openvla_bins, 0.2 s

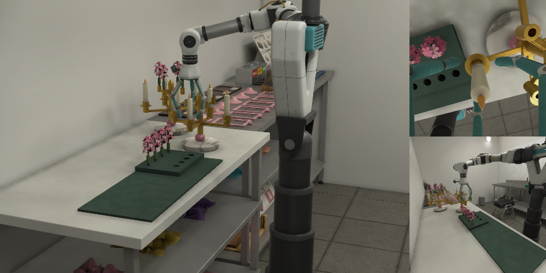R -58 -86 2470, -1 95 30, 93 -11 36, 66, tips 0 -39 199, 34 20 199, -34 19 200. Base. Camera 728, 0 -97 -26

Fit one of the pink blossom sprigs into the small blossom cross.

128 112 124 128 128 128 96 128 128 128 128 128 128 128 128 128 128 128 128
